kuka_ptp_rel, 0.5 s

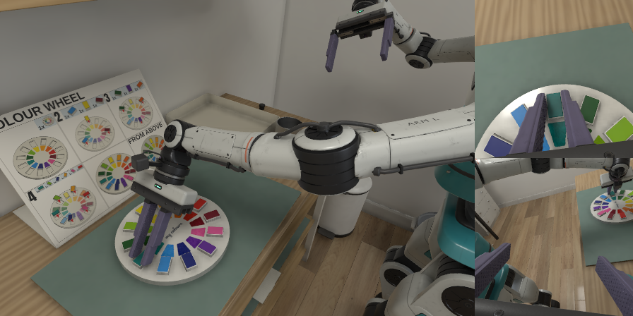R joints 61 36 -37 100 -63 89 -16, 400 -38 340, -27 81 -52, 90 2 -43, 128. L joints 71 41 -87 46 -129 82 107, 563 571 43, -4 58 -81, 100 7 0, 23. Torso joints 392. Base. Camera 193 780 576, 46 -67 -58, -81 -59 4

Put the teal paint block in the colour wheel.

L: PTP_REL {A1 -0.01, A2 0.00, A3 -0.06, A4 0.10, A5 -0.07, A6 0.05, A7 0.09}
L: GRIP(37.6)
